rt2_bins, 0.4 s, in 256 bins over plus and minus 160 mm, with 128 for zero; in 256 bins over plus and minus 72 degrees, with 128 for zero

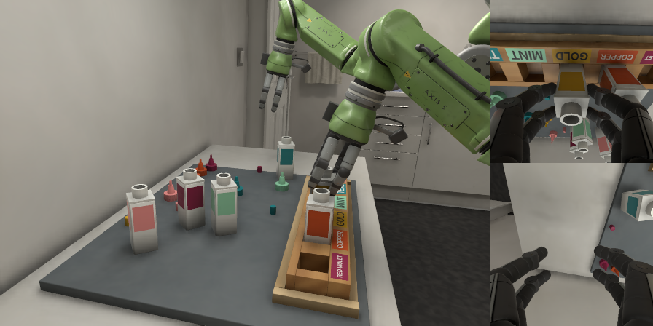R 591 -391 208, 24 -9 -97, -13 98 -12, 62, tips 18 -39 147, 18 39 147, -18 39 147, -18 -39 147. L 407 36 132, 32 -1 -95, 2 100 0, 37, tips 18 26 146, 18 -27 146, -18 -26 146, -18 27 146. Base. Camera 403 651 355, 23 -92 -31, -97 -25 2

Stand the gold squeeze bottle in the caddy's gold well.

0 128 128 128 128 128 128 130 128 128 128 128 128 128 128 128 128 128 128 128 128 127 119 129 129 128 209 128 128 128 128 128 128 128 128 128 128 128 128 128 128 128
